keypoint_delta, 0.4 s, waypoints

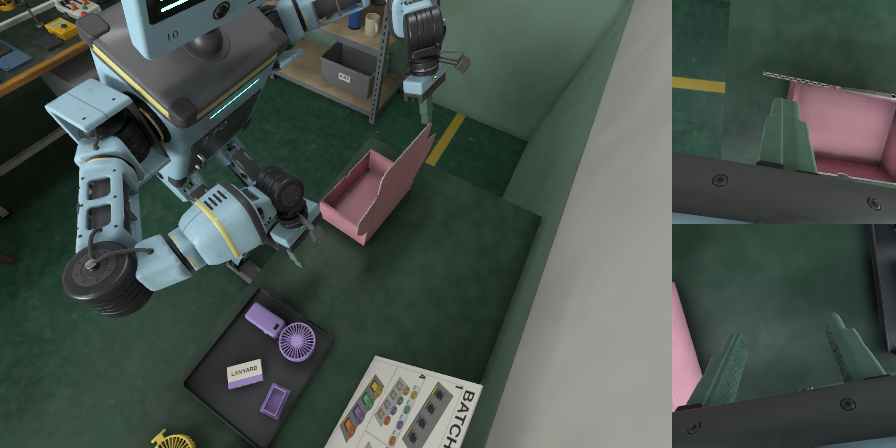R -49 701 341, 22 96 -15, -56 0 -83, 65. L 241 570 650, 26 94 -21, -62 -1 -78, 0. Base. Camera 1596, 2 86 51, 100 -2 0

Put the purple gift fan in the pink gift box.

R476504398471506526471507516 L543416488487506513487506513 B500500500
